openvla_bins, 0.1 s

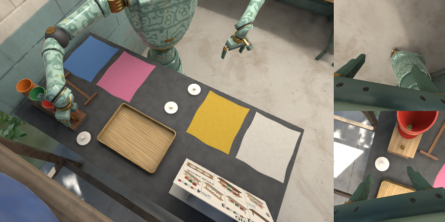R -446 21 889, -23 39 89, -1 -92 40, 81. L 393 -347 1168, 2 39 92, -93 34 -12, 110. Base. Camera 1035, -2 -39 -92

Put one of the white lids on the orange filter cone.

132 136 135 127 119 120 184 128 128 128 128 128 128 255 128 128 128
